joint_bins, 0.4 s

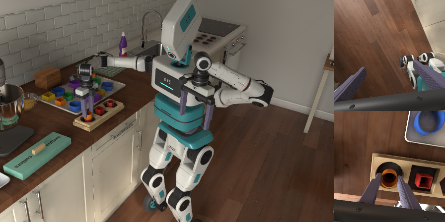R joints 83 55 -73 103 88 -102 117, 458 -282 70, 0 0 -100, -94 -34 0, 44. L joints 165 64 -126 104 -53 115 -142, 320 360 311, 0 0 -100, 0 -100 0, 128. Torso joints 373. Base. Camera 1234 1130 1017, -61 -62 -50, -74 66 8

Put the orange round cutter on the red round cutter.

124 129 127 129 125 132 128 71 128 128 128 128 128 128 128 255 128 128 128 128
